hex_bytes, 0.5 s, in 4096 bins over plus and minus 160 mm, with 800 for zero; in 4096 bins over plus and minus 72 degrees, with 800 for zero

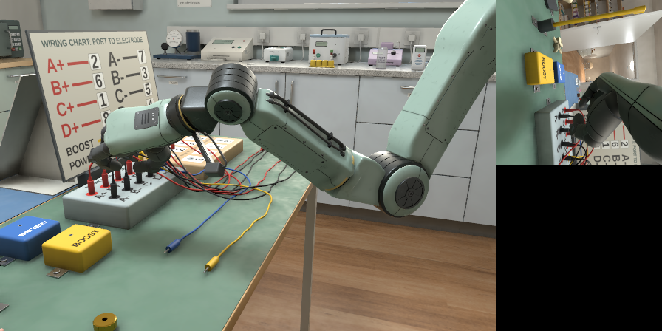R -214 240 728, -33 68 65, -94 -19 -28, 7, tips 22 38 128, 23 75 131, 8 53 88, -13 48 79. Base. Camera 1084, 0 30 95, 100 -1 0

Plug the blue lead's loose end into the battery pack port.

9176796CA8DCB379D7F208008008008058037F4800800800800800800800800800
